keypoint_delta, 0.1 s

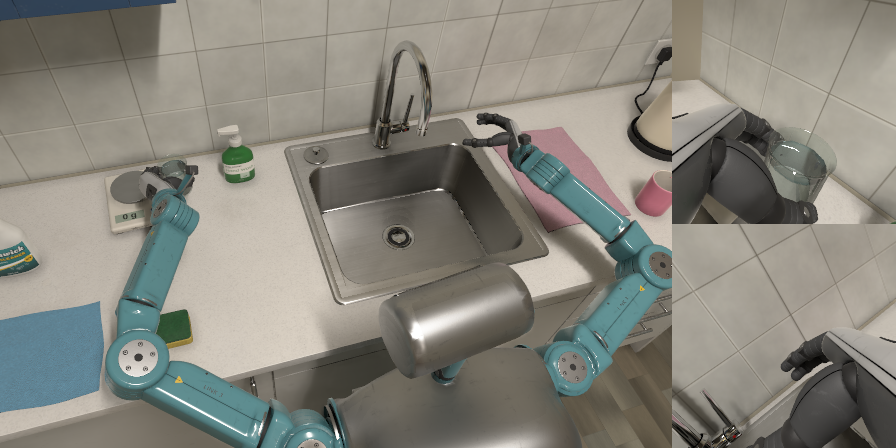R 385 826 952, -83 31 46, 49 0 87, 85, tips 15 -4 124, 21 97 126, 4 97 125. L -316 859 794, 23 55 81, 96 -1 -26, 55, tips 15 -12 124, 21 -82 125, 4 -82 125. Camera 1890, 4 79 62, 100 -5 0

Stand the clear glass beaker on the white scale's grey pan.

R500500500497501497501501505t500499500i500500500m500500500 L464500513465501515491500494t502479497i499513498m500508499
